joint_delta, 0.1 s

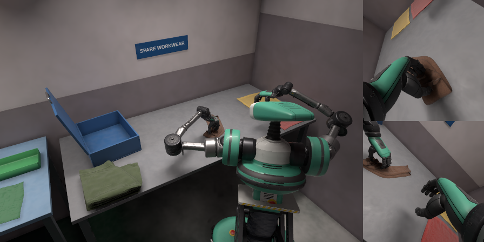R joints 123 35 -73 102 -88 64 -163, 553 37 203, 12 17 -98, 57 79 21, 48, tips 15 15 125, 21 79 126, 4 78 126, -13 79 121, -27 81 109. L joints 118 102 -87 128 99 -65 -12, 454 334 31, -2 7 -100, -80 59 6, 46, tips 15 -16 124, 21 -77 126, 4 -77 125, -12 -78 122, -28 -80 109. Torso joints 91. Base. Camera -898 207 1003, 81 21 -55, 22 -97 -4

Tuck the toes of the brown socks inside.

R500500500500500500500499t500500500m500500500r500500500l500500500 L498515492505509537486499t500499500i500500500m500499500r500500500l501500500 B500500500
